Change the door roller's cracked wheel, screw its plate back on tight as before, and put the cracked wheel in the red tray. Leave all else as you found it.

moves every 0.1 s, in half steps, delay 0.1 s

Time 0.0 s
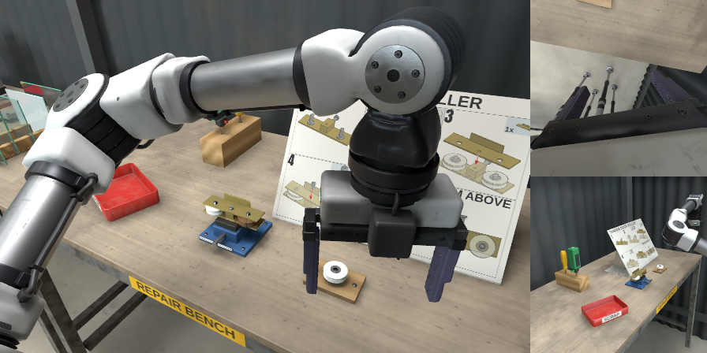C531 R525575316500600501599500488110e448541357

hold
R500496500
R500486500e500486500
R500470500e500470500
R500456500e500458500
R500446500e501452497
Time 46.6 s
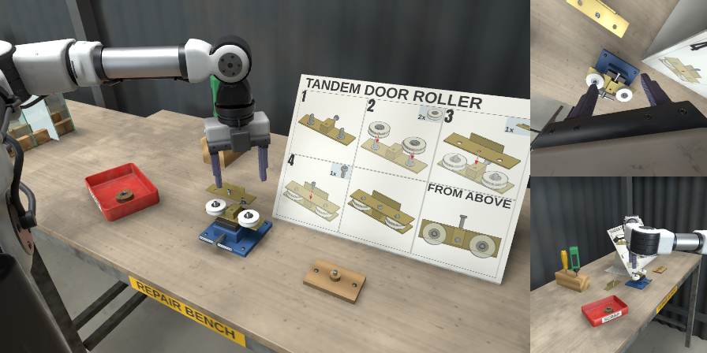C531 R486594403500600500598500518075e396535390

R480504575500542500500
R481510573500542500500
R483518567500540500500
R486528559502540499500
R488542550502540499500
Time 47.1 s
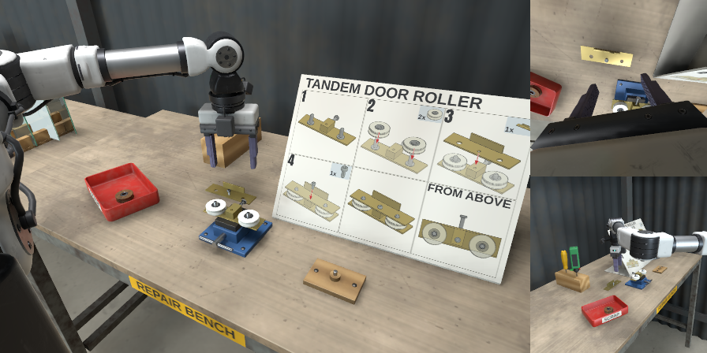C531 R481597422500600499598500481075e396538390

R488554541502542499500
R491558533500538500500
R494554525500532500500
R496538515502522499500
R498518505
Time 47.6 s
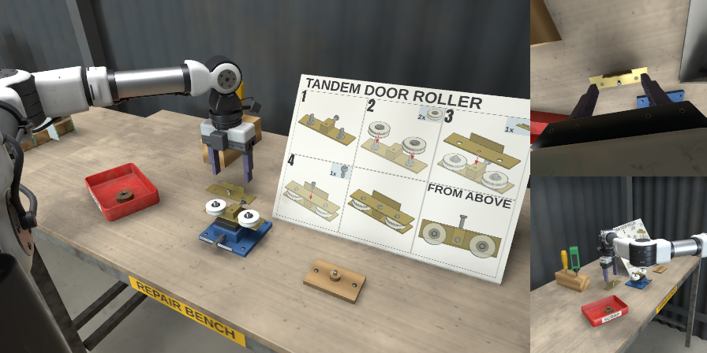C531 R479611431500600499587500450075e397546391

hold
hold
hold
R501514502
R501528502
R500536500
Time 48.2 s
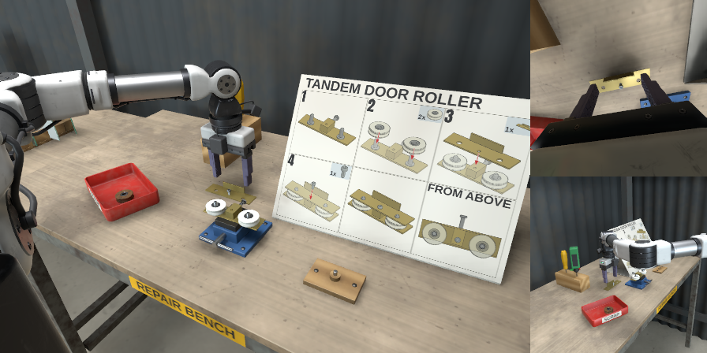C531 R479613431501600500586500449075e397547391

R500530500499500503460
R500518500501500502460
R500510500500500500460
hold
R498502501500500500460
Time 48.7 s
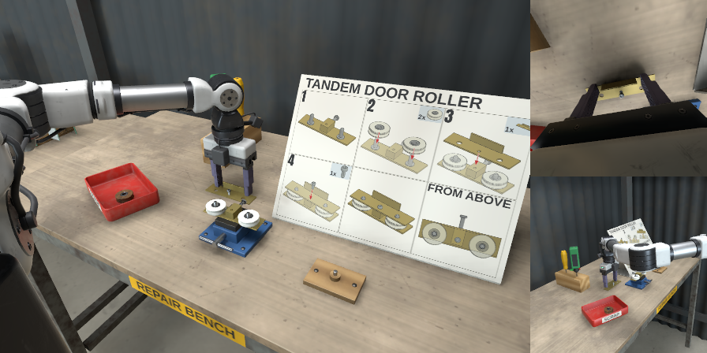C531 R479619431500600500586500449067e398550391

R500500500500500500490
R500500500500500500490
R500500500500500500490
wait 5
R500486500
R500470500
R500452500
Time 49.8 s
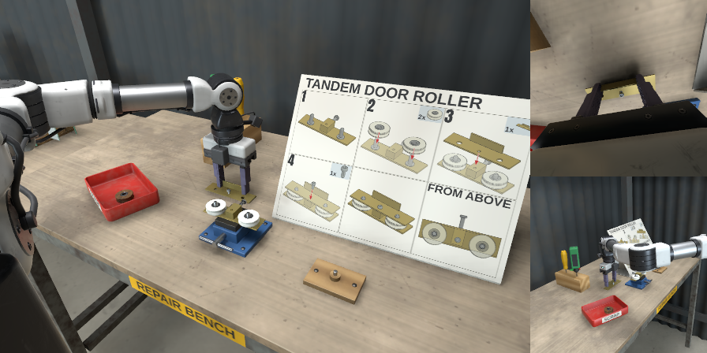C531 R479617431500600500586500449059e398550391

R502440499
R502422495
R502412486
R507420462e493464494
R512440435e488476492
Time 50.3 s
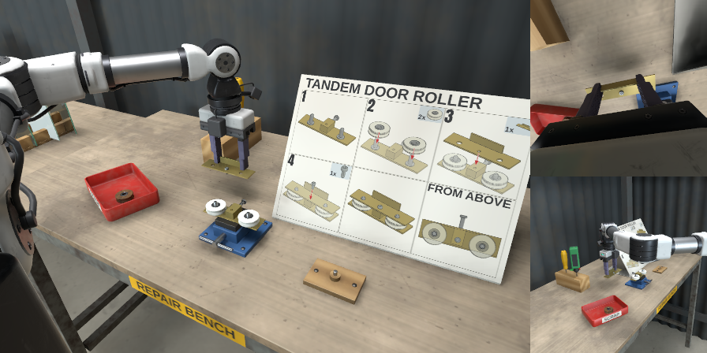C531 R480597428500600500586500449059e396539390

R514468416498502501500
R516488407
R517500402
R517506404
R514518421
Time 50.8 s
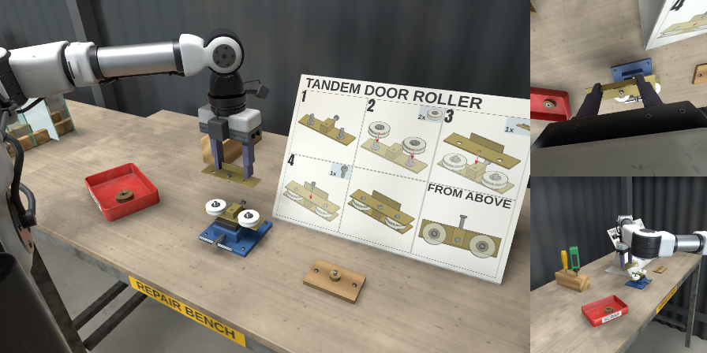C531 R484593404500600500586500448059e394537389

R509530443
R506528471
R502516490
R500506500
hold
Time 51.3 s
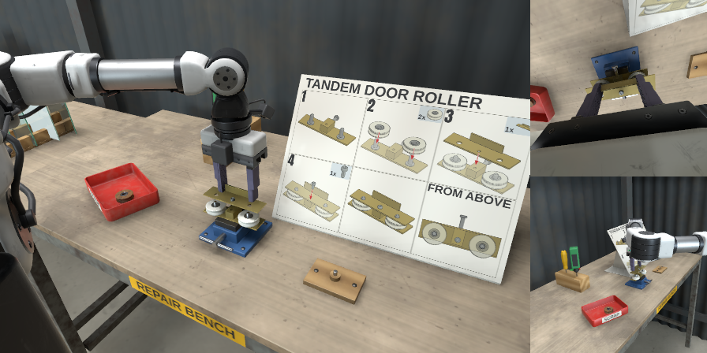C531 R485598396500600500585500448059e394539389

R500500500
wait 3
R498504501
R498508501
R497510503
R497510503
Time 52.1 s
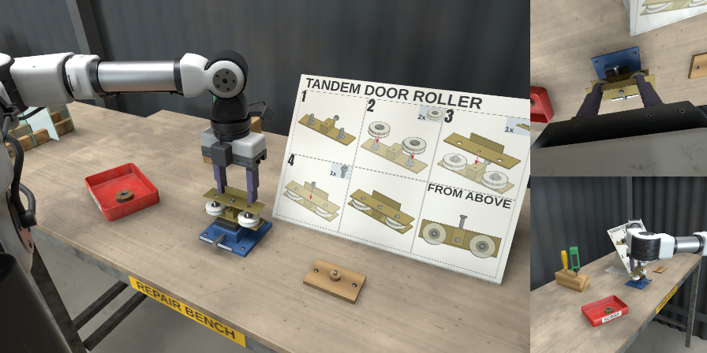C531 R485599397500600500585500448059e394539389

R497508499
R497504495
R497500493
R497500493
R499500498
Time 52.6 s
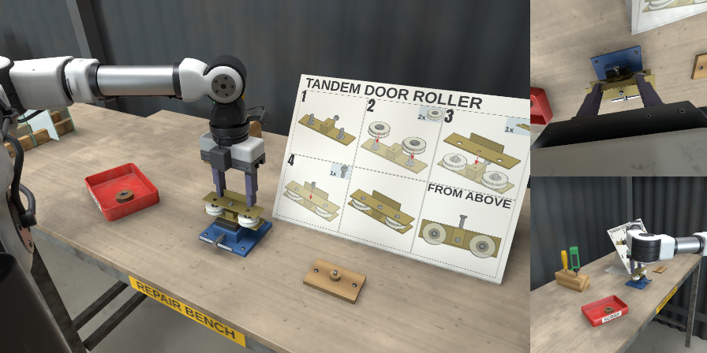C531 R484601396500600500585500448059e393540389

R502502504
R502504504
R501506502
R500508500
R500508500
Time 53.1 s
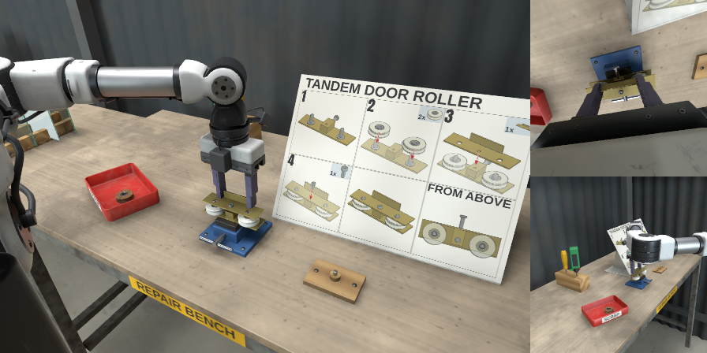C531 R484602396500600500585500448059e393540389

R500506500
R500502500
hold
hold
R500500500500498500516
hold
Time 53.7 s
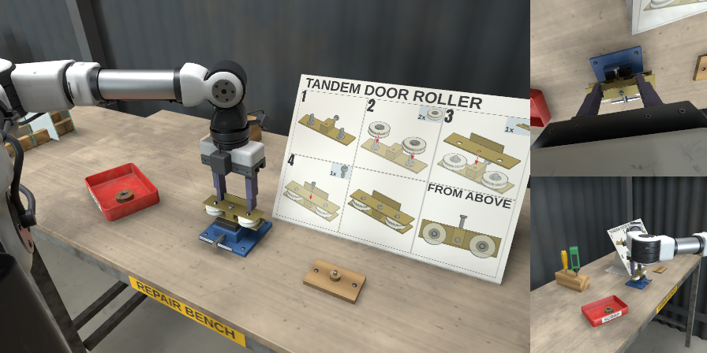C531 R484603396500600500586500448059e393541389

hold
hold
hold
hold
R500496500
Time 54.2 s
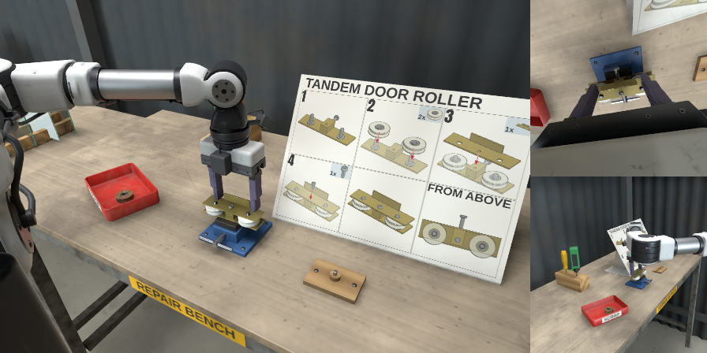C531 R484603396500600500586500449075e393541389

R500480500
R499462503503500501500
R500452513513490499500
R498454529522480496460
R496470553527474496460
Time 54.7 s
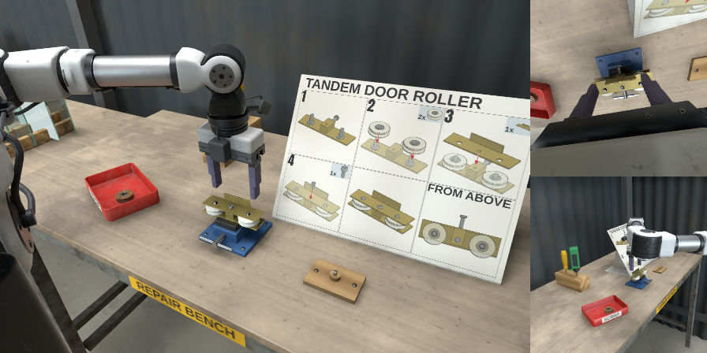C531 R484595398501600506588502453075e393537389

R491486572529472496460
R490496584530472497500
R489498586530472497500e500498500
R491498586529474496500e503500501
R490498588531474495500e507494501
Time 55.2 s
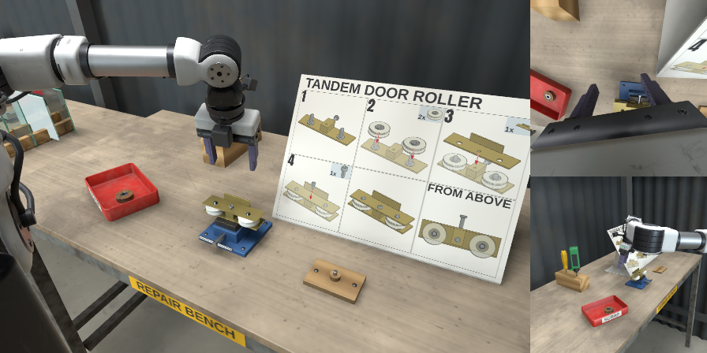C531 R482592418499595530597508478067e392532387

R488496594531472497462e511494504
R486496594531472497500e514500507
R485498593530474497500e512504508
R485498586529474496500
R484500580531472495500
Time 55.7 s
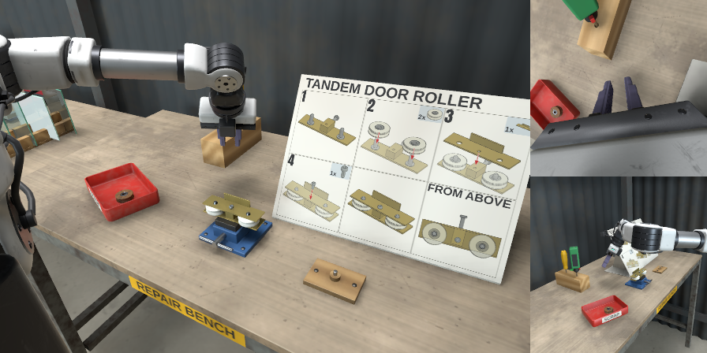C531 R478592444492583555600506506022e395532389

R483500574531474497500
R486500559525478497500
R487500543519482498500
R493500523513490499500
hold
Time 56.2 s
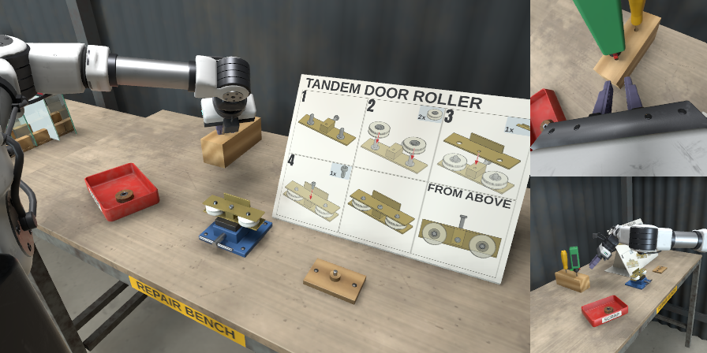C531 R475592457483572568597501524022e399533391

hold
hold
R495508528500498500500
R492516554500496500500
R491518557
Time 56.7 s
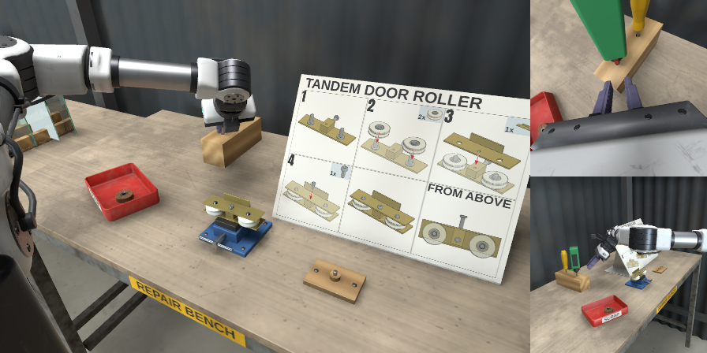C531 R474593463481571568597500526022e401535392

R492512541500500500495
R496504524500500500500
R498502510
R499502503
R498500501500500500495
